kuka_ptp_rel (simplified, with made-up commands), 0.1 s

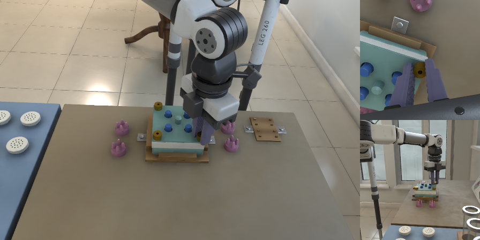R joints 46 107 -91 115 -74 82 103, 671 95 66, 0 1 -100, 59 81 1, 16. Torso joints 523. Base. Camera 1074 155 489, -70 -19 -69, -33 94 8

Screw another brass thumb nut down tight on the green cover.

PTP_REL {A1 0.00, A2 0.41, A3 -0.18, A4 0.02, A5 0.24, A6 -0.34, A7 12.60}
GRIP(11.0)
